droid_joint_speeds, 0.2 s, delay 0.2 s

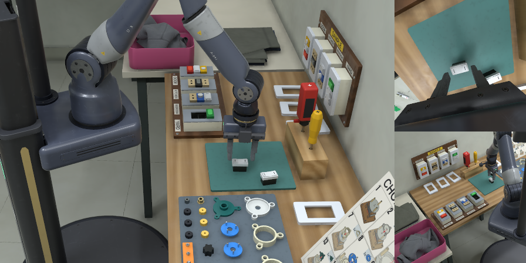R joints 44 46 94 0 41 -106, 373 -296 62, -1 1 -100, 89 -46 -1, 53. Torso joints 532. Base. Camera -271 -1237 943, 38 72 -58, 89 -46 2

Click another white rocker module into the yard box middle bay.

[0.00, 0.07, 0.00, 0.00, -0.08, 0.00, 0.52, 0.000, 0.000, 0.000, 0.00]
